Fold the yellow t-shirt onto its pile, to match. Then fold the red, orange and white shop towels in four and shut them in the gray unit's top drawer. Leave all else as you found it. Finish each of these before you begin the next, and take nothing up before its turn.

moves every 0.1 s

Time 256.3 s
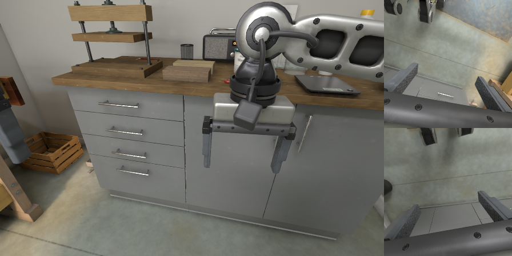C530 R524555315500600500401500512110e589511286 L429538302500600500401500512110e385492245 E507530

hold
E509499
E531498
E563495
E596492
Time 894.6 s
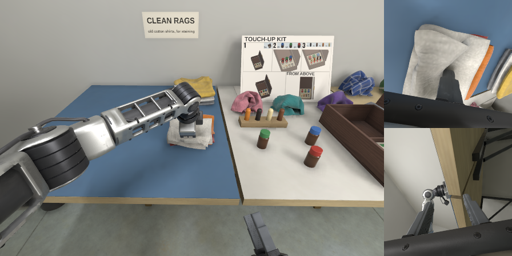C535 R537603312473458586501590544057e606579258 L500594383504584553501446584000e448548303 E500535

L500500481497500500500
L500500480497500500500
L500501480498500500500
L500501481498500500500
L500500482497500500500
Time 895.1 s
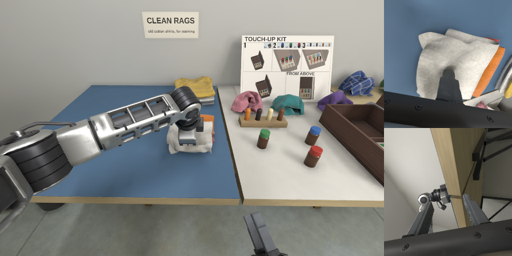C535 R537603312473458586501590544057e606579258 L500594373504587550501450587000e441549303 E500535

L500500484
L500500486498500500500
L500501488
L500500491499500500500
L500501494
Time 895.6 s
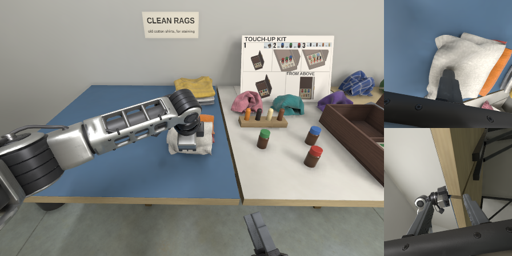C535 R537603312473458586501590544057e606579258 L500594367504588548501452588000e437550302 E500535

L500500496499500500500
hold
hold
hold
L500498500
L500495500
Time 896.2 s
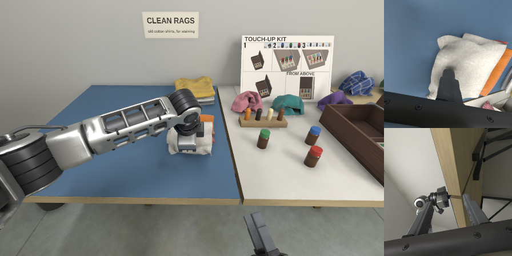C535 R537603312473458586501590544057e606579258 L500594366504588547501453588000e437550302 E500535

L500490501
L500487503
L500487505
L500488506
L501491509501500500500
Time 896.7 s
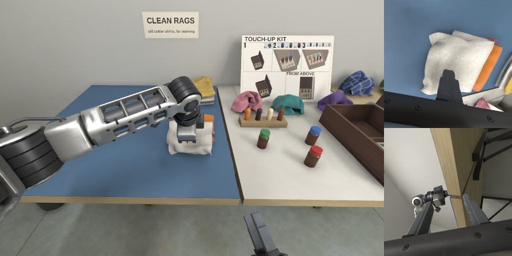C535 R537603312473458586501590544057e606579258 L500588368504588547501453588000e438547303 E500535

L501495512502500500500
L500497516502500500500
L499497519502500500500
L500497519503500500500
L500499519503500500500
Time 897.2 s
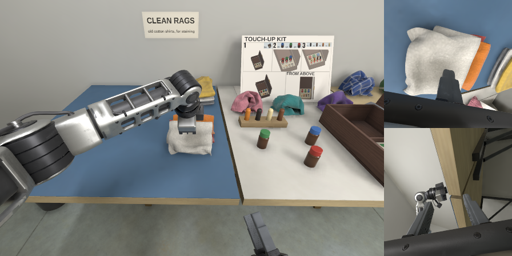C535 R537603312473458586501590544057e606579258 L500586377504586551501449586000e442545304 E500535

L500502517
L500506515502500500500
L500510513
L500513510
L500514506501500500500
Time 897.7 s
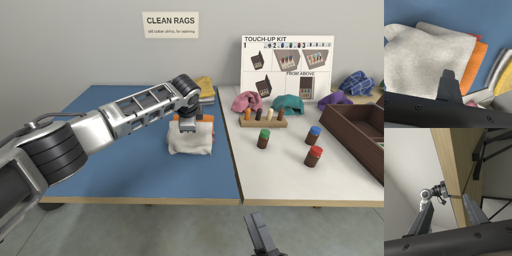C535 R537603312473458586501590544057e606579258 L500590384504585552501447585000e447546303 E500535

L500513503
L500509502
L500506501
hold
hold
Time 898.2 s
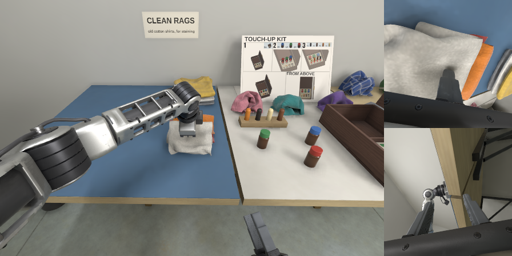C535 R537603312473458586501590544057e606579258 L500594385504585553501447585000e448548303 E500535

hold
L500500501
L500500503
L500499505
L500499506501500500500
L500500508
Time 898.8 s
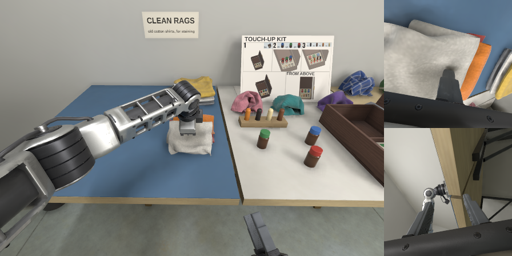C535 R537603312473458586501590544057e606579258 L500594387504584554501446584000e450547303 E500535

L500500509
L500500509501500500500
L500500507
L500500506
L501499504
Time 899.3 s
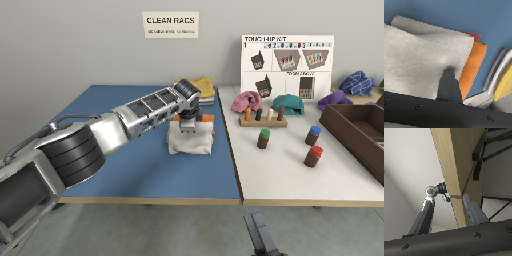C535 R537603312473458586501590544057e606579258 L500594391504584554501446584000e455546303 E500535

hold
hold
L500500500
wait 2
R499499500499500500500 L500499500
R498498500498501501500 L500498500
R495496500497501501500 L500496500
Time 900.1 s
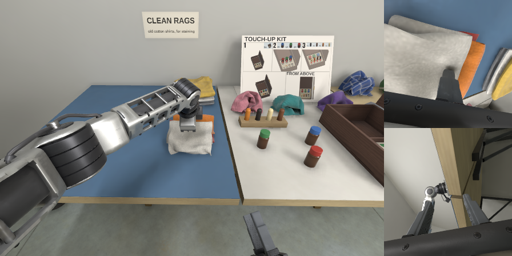C535 R537603312474459588500591542057e606579258 L500593391504584555501445584000e455546303 E500535

R492494500495501501497 L500495499500500499510
R490492500493502501500 L499492499499501499507
R488490500491504501497 L498491499499501499506
R486489500489504501500 L498490498
R485487500487505501500 L497489497499501499503
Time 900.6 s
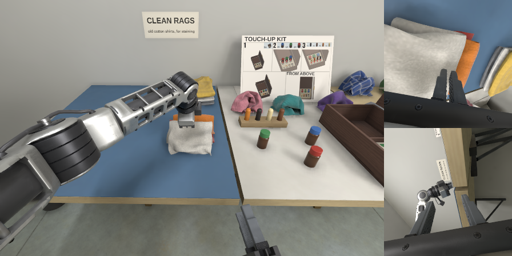C535 R530598312480473594500596527051e606580258 L500589390506584554501446584009e453544303 E500535

R485485500485505501500e495502505 L496489496498501498500e489493502
R485484501485504501497 L495490496497501497504
R486484504484503501500 L495492494497501497500
R487483505484503500500 L493493492496502497503
R487483507484503500500 L492494491496502497500
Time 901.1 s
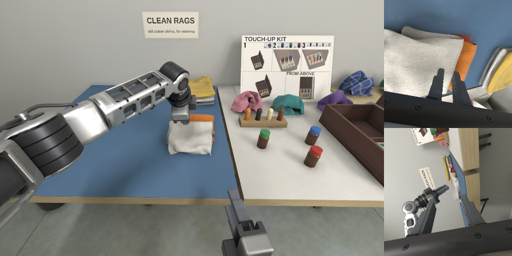C535 R523589314487502599500600498048e603581261 L496584387512587549500451587016e446542304 E500535

R488485508484503500500 L491494490495502497503
R490487509484503500500 L491496489495502497500
R492490509484503500497 L492497489495502496503
R494493510484502500497 L493499489495501497500
R496495512484501500500e489494519 L493500489495501498503
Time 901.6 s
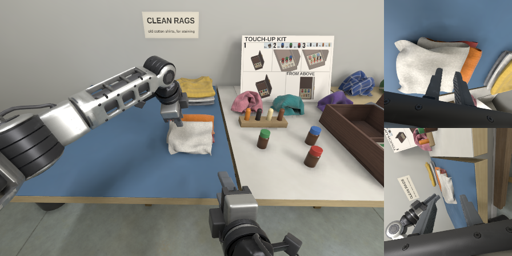C535 R518583319491531595499595469045e594582269 L492582381518590540501459591025e438543304 E500535

R497497514483500501500 L493500489495501498500
R496497516483499501500 L493500489495501498503
R497498517483499501500 L493500489495501497500
R498498519483499501500 L493500489495501498503
R498498520483498501500 L494500489495501498500
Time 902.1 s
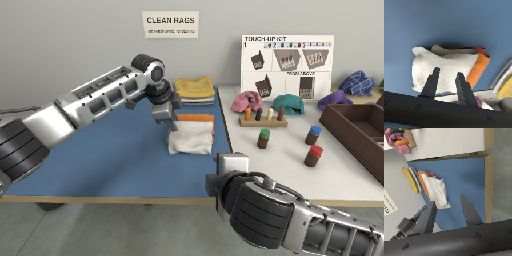C535 R517581328489558581499581442045e590578278 L488582375522592532501467594031e432544303 E500535

R498498520484498501500 L495500488495501498503
R498499520484499501500 L495500488495500498500
R498500520483499501500 L495500489495500498500
R499500519483499501500 L497501489495501498500
R500500518484499502500 L498501489495501499504
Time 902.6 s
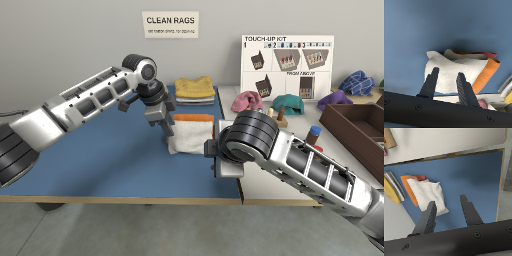C535 R516581339486579559499560420045e585572286 L486582369526594523501476597038e428545301 E500535

R500501518484499502500 L498501489495500499500
R500503519484498503500 L498502490495500499500
R500504519484498503500 L498504490495500499500
R500505518484499503500 L499504490495500500503
R500505518485499503500 L499504490495500500500
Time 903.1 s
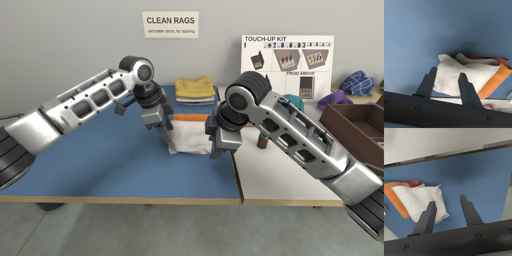C535 R516583349481592533499533406045e579566292 L485584364527595515501485599041e427547301 E500535

R500505517486499503500 L499504491496500499500
R500505514488500502500 L499504493497500499500
R500505512490500502500 L499504494497500500500
R501504510492499502500 L500503495497500500500
R501503508494500501500 L500503496498500500503
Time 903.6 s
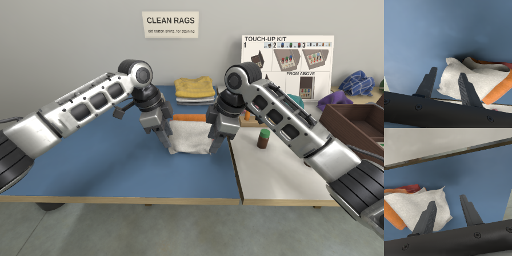C535 R516585356476596513499514401045e572561296 L485586360528596509500490600043e426548300 E500535

R500502505496500500500 L500502497
R500502503498500500500 L500501498499500500500
hold
R500500501
R500500500500500500500
R500500500
hold
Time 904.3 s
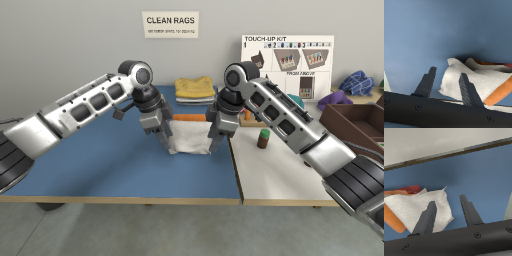C535 R516586357476596510499511401045e570559297 L485586360528596508500491600044e426548300 E500535

R499500501 L501501501
R497501502500500499497 L501501501500500501500
R494503504499500497500 L502503502
R492505506499500496500 L503504503499500502500
R492506506499500495500 L503506504499500502500
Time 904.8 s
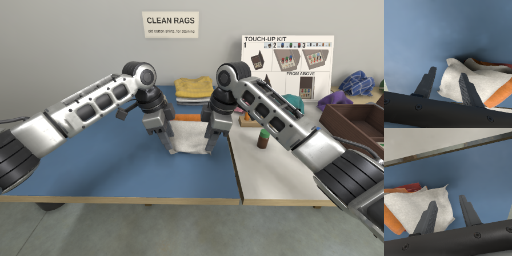C535 R514587359480598509500509400042e566558299 L486587361525596507501492600044e428548301 E500535

R493507506499501495496 L504507504499500503497
R493508504499501495500 L503508503499500503497
R495508503499500496500 L502508502
R497509502499500496500 L501508502500500502500
R498509502499500496500 L501509501
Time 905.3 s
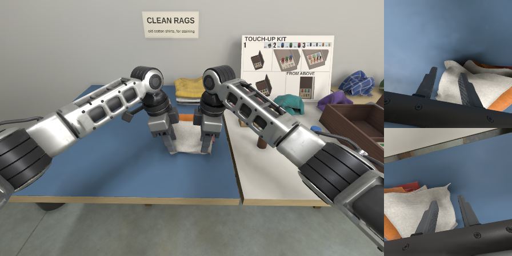C535 R511592361488599507500507400038e559555300 L487592362521598506501493600041e432548302 E500535

R499511501 L501510500499500501500
R499511500 L500512500
R500513500 L500513500
R500512500 L499512500
R500509500 L499509500e498501499
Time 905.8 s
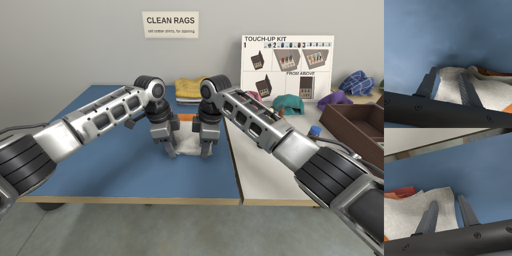C535 R511598361490599507500507400038e558557300 L487598362521598505501494600041e433550301 E500535

R500506500 L500506500
L500503501
L500502500
L500502500500500500500
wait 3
R500501501
hold
